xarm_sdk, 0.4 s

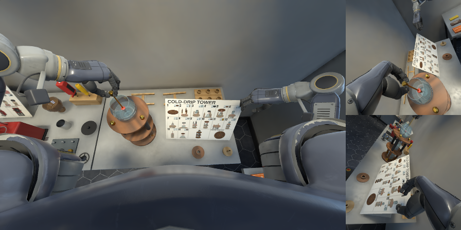R 333 -368 312, 2 5 -100, 34 94 5, 33, tips 15 23 124, 24 70 125, 7 70 125, -10 40 66, -22 39 59. L 342 193 474, 2 -3 -100, -50 87 -3, 8, tips 14 -33 125, 24 -54 126, 6 -57 125, -10 -42 58, -21 -41 53. Base. Head -3 66. Camera 92 -3 828, 41 -2 -91, -5 -100 0
right.set_servo_cartesian([333.4, -367.7, 312.1, 177.1, 0.1, 159.9])
right.set_gripper_position(291)
right.move_thumb(15.4, 22.6, 124.1)
right.move_index(23.8, 70.5, 125.0)
right.move_middle(6.5, 70.3, 125.3)
right.move_ring(-10.0, 40.5, 66.1)
right.move_little(-21.8, 39.3, 59.2)
left.set_servo_cartesian([341.8, 193.0, 474.2, -178.0, 0.2, -150.1])
left.set_gripper_position(67)
left.move_thumb(14.0, -33.3, 124.6)
left.move_index(24.1, -54.3, 125.6)
left.move_middle(5.8, -57.3, 125.2)
left.move_ring(-9.6, -42.2, 58.5)
left.move_little(-21.4, -40.6, 53.2)
base.move(0.0, 0.0, 0.0)
head.move(-2.9, 65.9)

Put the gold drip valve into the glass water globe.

right.set_servo_cartesian([333.3, -367.7, 312.2, 177.1, 0.1, 159.9])
right.set_gripper_position(296)
right.move_thumb(15.2, 22.6, 124.0)
right.move_little(-21.5, 39.3, 59.3)
left.set_servo_cartesian([340.9, 192.8, 463.1, -178.0, 0.2, -150.1])
left.set_gripper_position(0)
left.move_thumb(14.6, -38.2, 123.5)
left.move_index(23.6, -52.1, 125.0)
left.move_middle(5.7, -54.8, 124.0)
left.move_ring(-9.8, -41.6, 58.4)
left.move_little(-21.0, -40.4, 53.5)
base.move(0.0, -0.1, 0.0)
